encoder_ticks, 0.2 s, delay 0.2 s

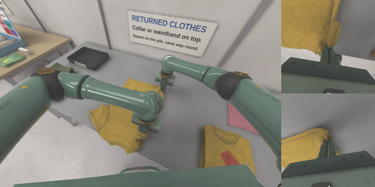R joints 75 20 -86 54 103 -91 92, 585 -186 44, 0 0 -100, -50 -87 0, 5. L joints 83 5 -102 111 104 -99 110, 298 -42 108, -1 -1 -100, -48 -88 2, 3. Torso joints 356. Base. Head -4 52. Camera 135 -5 586, 61 -4 -79, -7 -100 0
2902,2276,1071,2662,3214,1015,3090,5,2993,2103,892,3305,3232,924,3298,3,356,0,0,2048,2002,2640

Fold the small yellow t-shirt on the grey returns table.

2905,2247,1065,2625,3215,1024,3242,6,2978,2166,892,3326,3211,927,3257,1,356,0,0,2048,2002,2640
